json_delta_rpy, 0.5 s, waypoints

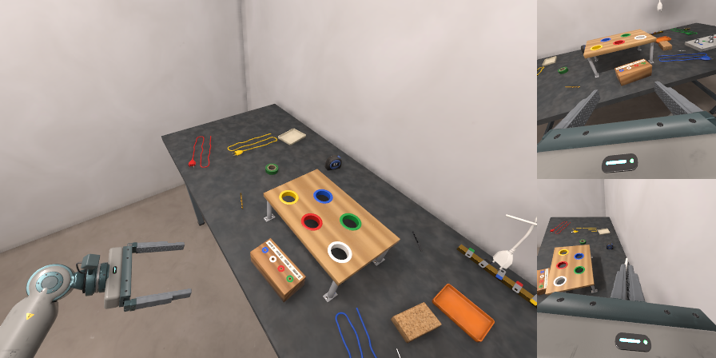R 406 -599 496, 85 10 -52, 12 -99 1, 4. L 449 207 155, 29 -87 -41, -95 -31 0, 128. Base. Head -3 43. Camera 136 -4 759, 73 -4 -68, -5 -100 0

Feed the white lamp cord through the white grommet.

{"right": {"position": {"x": -1.3, "y": -1.1, "z": -0.6}, "rotation": {"roll": 0.1, "pitch": -0.1, "yaw": 0.0}, "grip": 0.00}, "left": {"position": {"x": -0.7, "y": -1.3, "z": 0.6}}, "base": {"forward": 0.0, "left": 0.9, "turn_left": 0.7}}
